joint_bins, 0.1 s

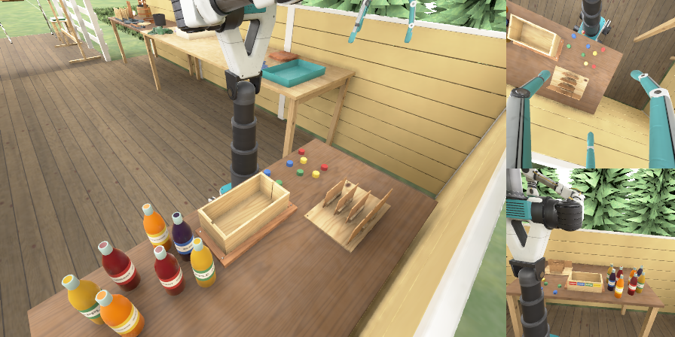R joints 104 -6 -65 94 107 -112 16, 390 211 570, 0 0 -100, 0 100 0, 175, tips 0 -96 200, 83 48 200, -83 48 200. Torso joints 487. Base. Camera 839 -538 721, -62 44 -66, 57 82 2

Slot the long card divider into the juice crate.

127 132 121 130 127 134 120 248 128 133 128 124 126 128 132 126 128 128 128 128 128
